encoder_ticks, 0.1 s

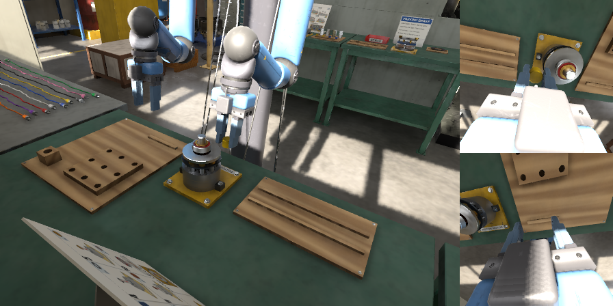R joints -22 3 119 0 -114 22, 431 -72 167, 14 5 -99, 1 -100 -5, 60. L joints 3 1 121 0 -111 -2, 451 232 162, 18 1 -98, 0 -100 -1, 28. Torso joints 807. Base. Camera 956 550 516, -71 -43 -55, -55 83 5
1792,2085,3398,2044,756,2299,60,2077,2056,3420,2048,783,2022,28,807,0,0,2048

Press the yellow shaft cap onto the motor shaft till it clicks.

1793,2085,3399,2044,756,2299,60,1991,2080,3424,2039,758,2104,1,807,0,0,2048
